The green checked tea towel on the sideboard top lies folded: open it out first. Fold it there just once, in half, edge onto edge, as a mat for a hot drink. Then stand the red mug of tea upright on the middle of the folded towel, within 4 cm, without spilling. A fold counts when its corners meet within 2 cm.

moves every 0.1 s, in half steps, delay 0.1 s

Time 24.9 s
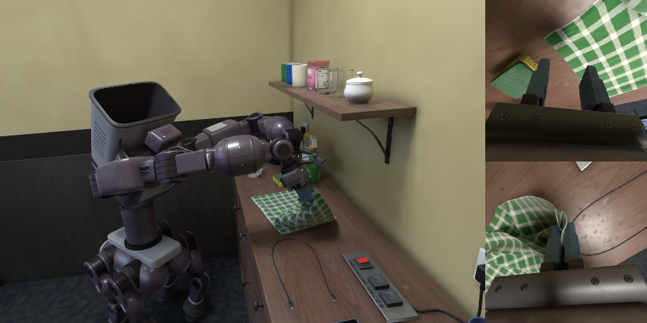C519 R547615475546587480466496406003e440583485 L550639581500600500454500411041e516593661

R510496422473466488500
R507496440479472492500
R505498467489484494500
hold
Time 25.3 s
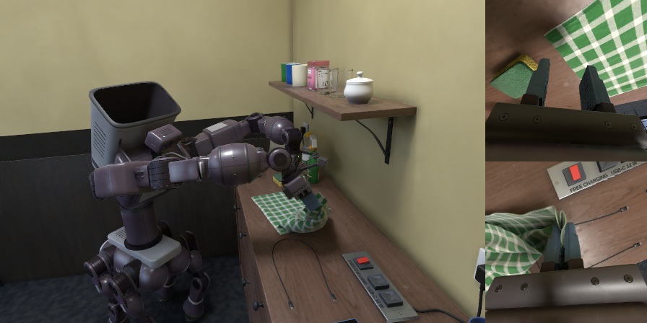C519 R548614460557579478487482403003e437586478 L550639581500600500454500411041e516593661

R499500498
R500498500498500501500
hold
hold
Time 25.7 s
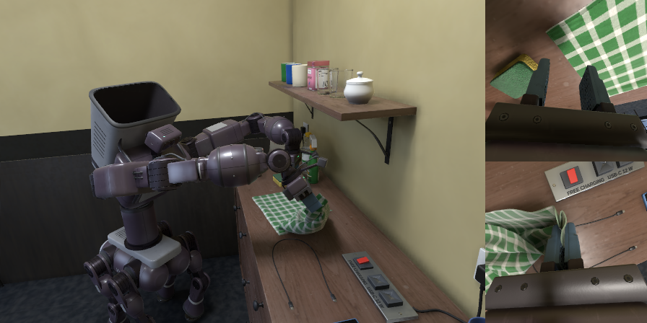C519 R548614459557579477488481403003e436586477 L550639581500600500454500411041e516593661

hold
hold
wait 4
L503524497500504500500
L507546491500506500500
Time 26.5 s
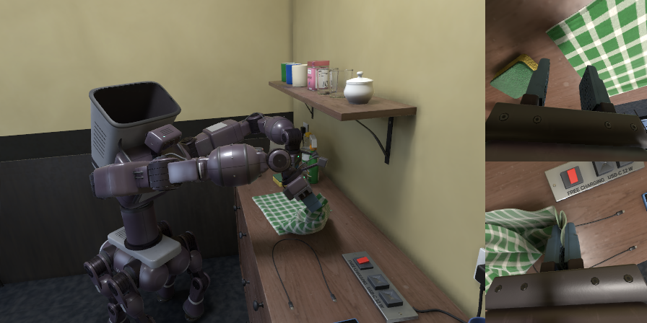C519 R549614459557579477488481403003e436586478 L550639581500600500454500411041e516593661

R500502500 L510562487500508500500
L510562489500506500500e506502484
L506552493
L503538497499502498500
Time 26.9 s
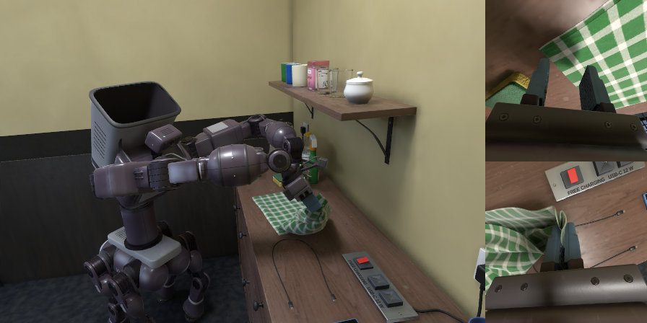C519 R549614459557579477488481403003e436587478 L551650580500600500450500413041e517594658

L500532500
L500530500
L500520500
hold
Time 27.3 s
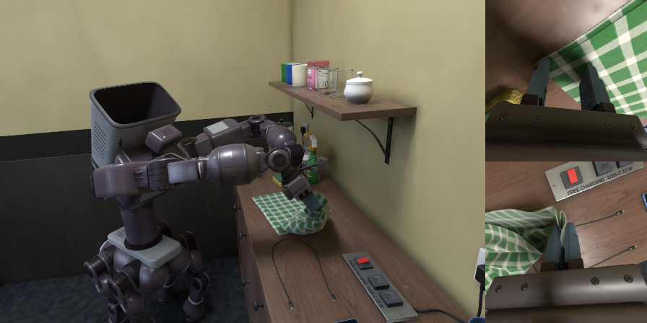C519 R548613459557579477488480403003e436586477 L552657579500600500449500414041e517595657

hold
hold
L500506500501500502490
hold
